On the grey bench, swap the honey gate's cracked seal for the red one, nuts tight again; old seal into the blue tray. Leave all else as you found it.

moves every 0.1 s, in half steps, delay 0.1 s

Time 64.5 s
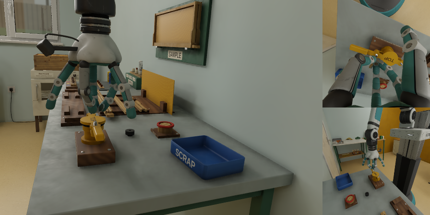C514 R467532380500600500530500595012t500486646i589471645m508511647r491512647l410471645e431378355

R569494539500586500500
R578512546500588500500
R571536542500580500500
R554566530502564500500
R532584517502542498500
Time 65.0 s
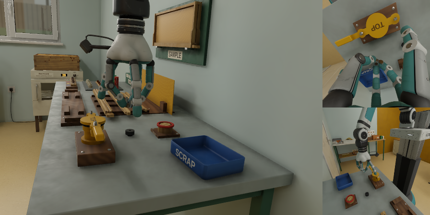C514 R487539392499600499590501543012t500486646i589471645m508511647r491512647l410471645e440392360

R515588506
R504582502
R500568498502500500500
R498550496
R498532496
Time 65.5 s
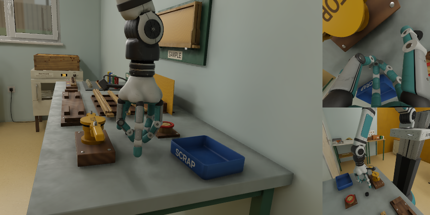C514 R489560393499600500593501536012t500486646i589471645m508511647r491512647l410471645e447408365

R500518498
Rt500507496r506493495
hold
hold
Rt500504498m498497498r503497498
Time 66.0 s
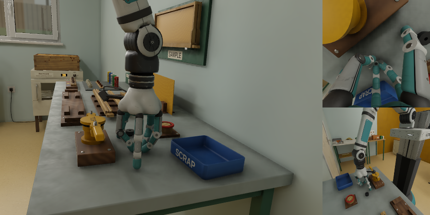C514 R489562393500600500593500536012t500486646i589471645m508511647r492511646l410471645e448410365

Rt500501500m500501500r499500500
Rt500499500r499501500
Rm501501500
Rt500499499m501501500r500501500
Rr499501500
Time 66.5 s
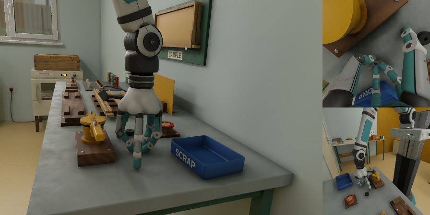C514 R489562393500600500593500536015t500484647i589471645m509512647r490512647l410471645e448410365

Rt500495500i502500499m504505500r497505500l498499499
Rt500494500i512496493m506507500r495507500l488496493
Ri516495490m505506500r496506500l484495491
Rt500498500i516495489m502503500r498503500l484495490
R498490496i512496491l488496491
